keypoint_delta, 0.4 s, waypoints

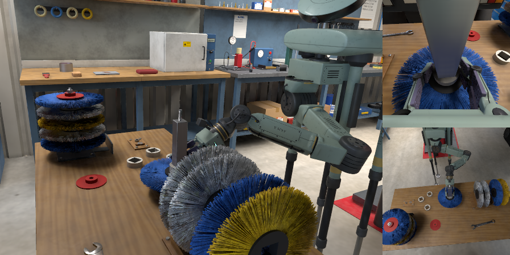R -20 402 881, -78 55 -30, -36 0 93, 58. Base. Camera 502, 1 31 95, 100 -4 0

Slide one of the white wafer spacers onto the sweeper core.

R500500500505500486494500514
